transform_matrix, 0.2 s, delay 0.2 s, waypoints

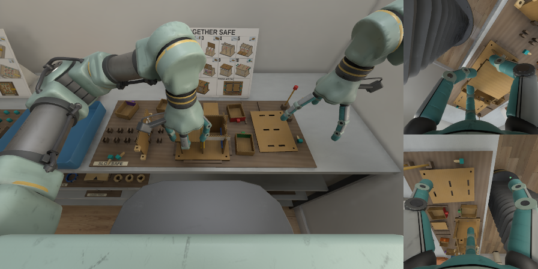R 421 -336 198, 0 0 -100, -86 51 0, 142, tips 0 -82 147, 71 41 147, -71 41 147. L 330 39 189, -9 0 -100, 50 87 -4, 50, tips 0 47 147, -4 2 141, -40 -24 147. Base. Head 0 54. Camera 98 -2 563, 58 0 -82, 0 -100 0
right matrix: -0.511 -0.860 0.002 0.421 -0.860 0.511 0.003 -0.336 -0.003 -0.001 -1.000 0.198; gripper: 0.142; thumb: 0.000 -0.082 0.147; index: 0.071 0.041 0.147; middle: -0.071 0.041 0.147
left matrix: -0.862 0.499 -0.088 0.330 0.501 0.866 0.001 0.039 0.077 -0.043 -0.996 0.189; gripper: 0.050; thumb: 0.000 0.047 0.147; index: -0.004 0.002 0.141; middle: -0.040 -0.024 0.147
base: 0.000 0.000 0.000
head: -0.001 0.951

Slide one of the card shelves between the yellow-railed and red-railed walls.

right matrix: -0.511 -0.860 0.003 0.421 -0.860 0.511 0.002 -0.337 -0.003 -0.001 -1.000 0.198
left matrix: -0.847 0.524 -0.096 0.281 0.525 0.851 0.007 0.036 0.086 -0.044 -0.995 0.161; gripper: 0.034; thumb: 0.000 0.037 0.146; index: -0.005 0.003 0.140; middle: -0.031 -0.011 0.145
base: 0.000 0.001 0.000
head: -0.007 0.949
